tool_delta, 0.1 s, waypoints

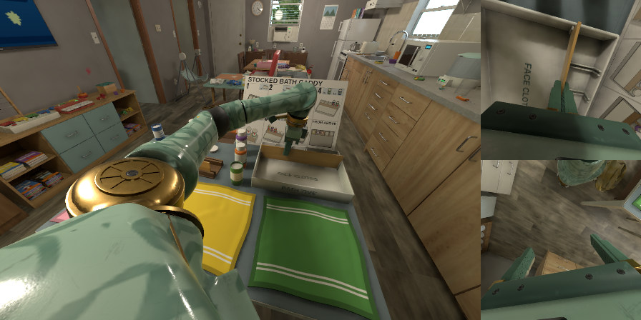R 398 195 -199, 0 100 0, -47 0 88, 110. L 177 377 537, -8 100 3, 25 -1 97, 3. Base. Head 62 38. Camera 433, 0 61 79, 100 0 0

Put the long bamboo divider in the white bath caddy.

R501500500 L499500505500500500497 B500500500 E496500
